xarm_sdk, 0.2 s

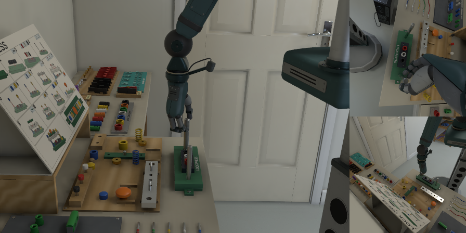R 257 410 109, 40 -45 -80, -53 60 -60, 25, tips 15 26 124, 24 67 125, 6 67 125. Base. Camera -768 759 558, 89 -27 -37, -28 -96 3
arm.set_servo_cartesian([256.9, 410.4, 109.2, -143.0, 0.1, -138.1])
arm.set_gripper_position(225)
arm.move_thumb(14.8, 26.5, 124.0)
arm.move_index(23.5, 66.9, 125.3)
arm.move_middle(6.2, 66.9, 124.8)
base.move(0.0, 0.0, 0.0)

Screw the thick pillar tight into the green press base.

arm.set_servo_cartesian([256.5, 409.2, 109.1, -143.0, 0.1, -109.6])
arm.set_gripper_position(227)
arm.move_thumb(14.9, 26.3, 124.0)
arm.move_index(23.5, 67.0, 125.3)
arm.move_middle(6.1, 67.2, 124.8)
base.move(0.1, 0.0, 0.0)
